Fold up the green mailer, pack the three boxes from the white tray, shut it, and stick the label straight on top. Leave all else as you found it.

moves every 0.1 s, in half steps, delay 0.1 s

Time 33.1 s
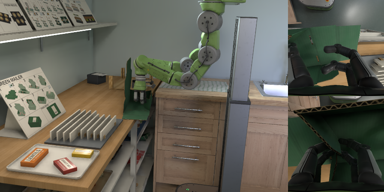C516 R499647755500600498483499401000t518498643i518513640m482504643r482490644e575586752 L496637685497599486481486403069t518482618i518397629m482393625r482479597e566592663

L454468455i500495495m500503503
L462464447i500501500
L465480432502500508500i500501501
L458500417501500516500i500503502
L442514420502500518500i500502502
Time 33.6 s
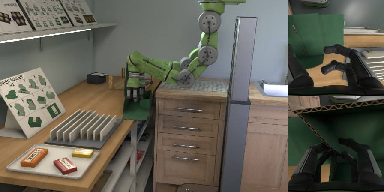C516 R499647755500600499484499401000t518498643i518513640m482504642r482490644e575586752 L486631672494599487481487403072t518482616i518393625m482396628r482479597e561589661

L424518432502500518500i500503503
L410520450502500518500
L402520463501500516500
L398516483502500512500
L403512504502500510500
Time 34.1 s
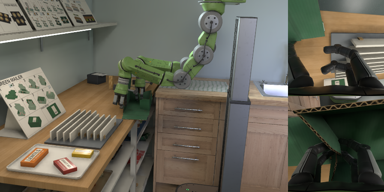C516 R499647755500600499484499401000t518498643i518513640m482504642r482490644e575586752 L465635657481598489484486402069t518482616i518396628m482396628r482479597e554590657

L435508542
L478504570
R506522499 L523502552
L553500517
L566502504
